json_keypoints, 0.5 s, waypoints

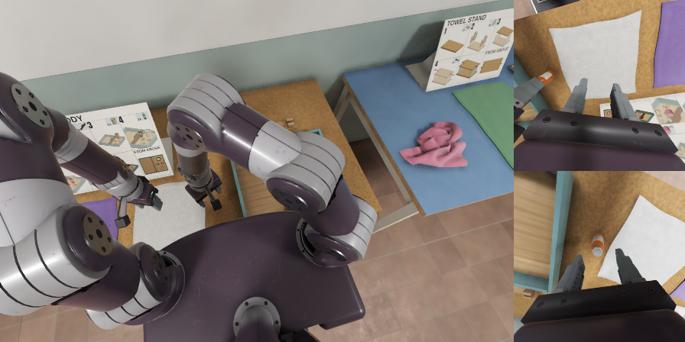R 305 70 125, 0 0 -100, -49 87 0, 58. L 304 244 178, 0 0 -100, 39 92 0, 44. Base. Camera 2 -14 872, 43 -11 -90, -25 -97 0
{"right": {"points": [304.9, 70.2, 244.8, 324.2, 36.5, 124.8, 285.9, 104.1, 124.8]}, "left": {"points": [303.5, 244.6, 298.0, 315.9, 273.8, 178.0, 291.4, 215.1, 178.0]}, "base": [0.0, 0.0, 0.000]}

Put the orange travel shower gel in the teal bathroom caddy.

{"right": {"points": [303.0, 67.3, 172.3, 322.3, 33.6, 52.3, 284.1, 101.2, 52.3]}, "left": {"points": [303.2, 243.4, 298.0, 315.7, 272.7, 178.0, 291.2, 214.0, 178.0]}, "base": [0.0, -0.1, 0.000]}
